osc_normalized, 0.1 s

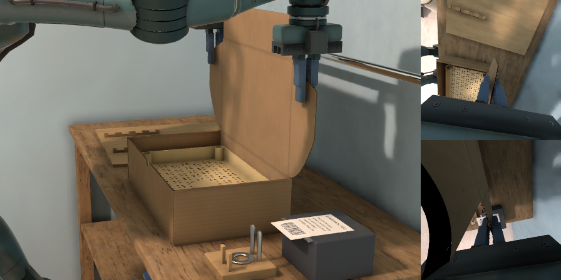R 618 -208 274, 1 0 -100, 100 9 1, 8. L 577 271 273, 0 0 -100, 100 8 0, 9. Base. Camera 185 -1273 493, 23 94 -26, 97 -24 0

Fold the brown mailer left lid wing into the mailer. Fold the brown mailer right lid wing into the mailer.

[0.000, 0.000, 0.000, 0.000, 0.000, 0.000, 0.91, 0.000, 0.000, 0.000, 0.000, 0.000, 0.000, 0.90, 0.000, 0.000, 0.000]
